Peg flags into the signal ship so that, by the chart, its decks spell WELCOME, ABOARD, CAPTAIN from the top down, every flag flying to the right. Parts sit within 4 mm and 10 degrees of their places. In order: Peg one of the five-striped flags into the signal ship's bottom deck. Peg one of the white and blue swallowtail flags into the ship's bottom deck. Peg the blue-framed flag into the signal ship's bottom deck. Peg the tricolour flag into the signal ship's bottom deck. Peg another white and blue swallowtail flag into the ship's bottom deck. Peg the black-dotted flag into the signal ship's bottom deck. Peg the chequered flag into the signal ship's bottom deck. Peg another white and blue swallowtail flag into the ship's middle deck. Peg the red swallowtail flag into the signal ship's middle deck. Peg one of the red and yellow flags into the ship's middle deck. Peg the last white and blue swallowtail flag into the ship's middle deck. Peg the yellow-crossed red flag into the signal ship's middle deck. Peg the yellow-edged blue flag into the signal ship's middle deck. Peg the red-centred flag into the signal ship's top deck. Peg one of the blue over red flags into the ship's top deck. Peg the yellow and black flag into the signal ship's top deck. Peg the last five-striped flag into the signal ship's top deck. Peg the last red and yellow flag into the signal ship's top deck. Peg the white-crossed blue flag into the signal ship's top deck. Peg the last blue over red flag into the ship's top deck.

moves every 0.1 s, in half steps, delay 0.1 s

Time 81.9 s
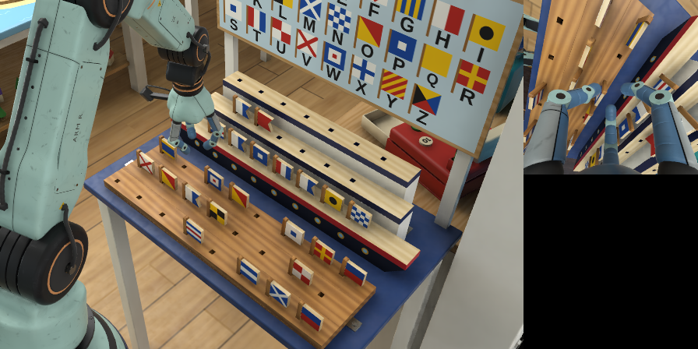C544 R466713494502600509566492574035t500475647i522513647m478513647e447590429

R445530471
R468530483501500502500
R485528492
R496524499
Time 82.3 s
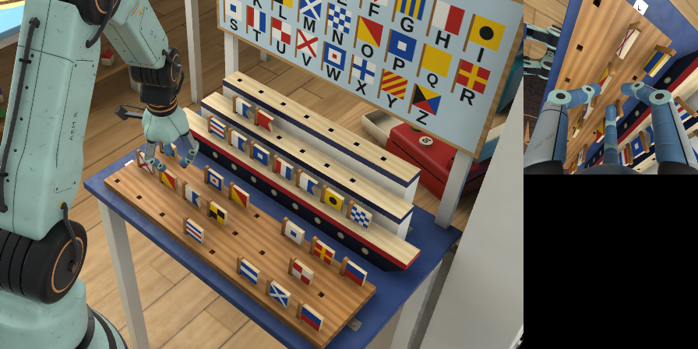C544 R456720488501599510566492575035t500475647i522513647m478513647e444589429

R500516500
R500510500
R500506500
hold
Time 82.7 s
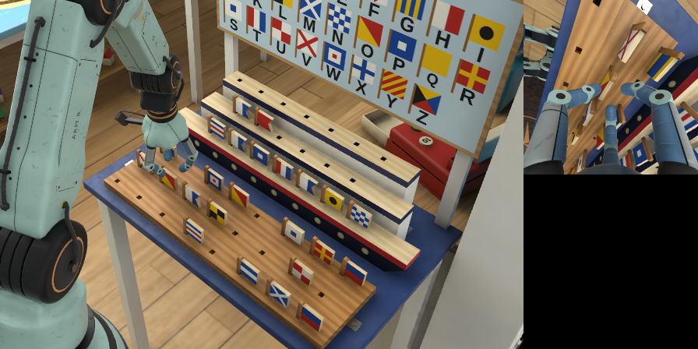C544 R455723488501599510566492575035t500475647i522513647m478513647e445591431

hold
hold
R501512498t500513500i490494500m510494500
R501524498
R500526500t500506500i490494500m510494500
